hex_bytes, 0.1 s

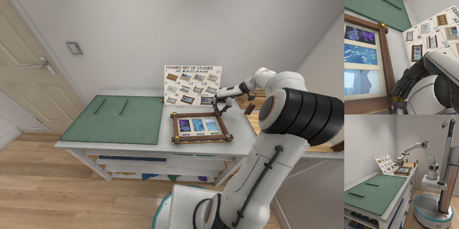R 318 531 569, 0 100 -1, -84 1 54, 8, tips 22 48 177, 33 74 177, 9 81 178, -14 59 83, -30 58 76. Base. Camera 609, 0 71 70, 100 0 0

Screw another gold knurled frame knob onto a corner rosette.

8187E97CA800800800FFF8018127F57FE7EC7FC7F67E57F4800800800800800800800800800
